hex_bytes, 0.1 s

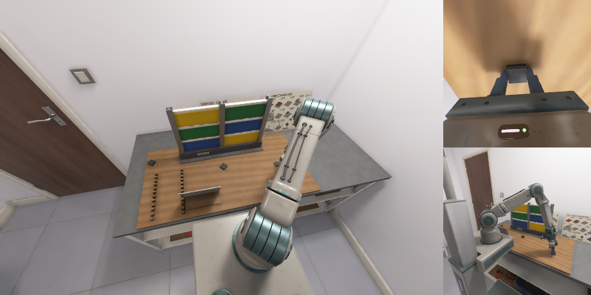R 421 827 513, 19 98 7, -36 1 93, 37. Base. Head -11 49. Camera 855, 0 76 65, 100 0 0

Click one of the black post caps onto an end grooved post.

7FB8017EB800800800C0C800800800800800
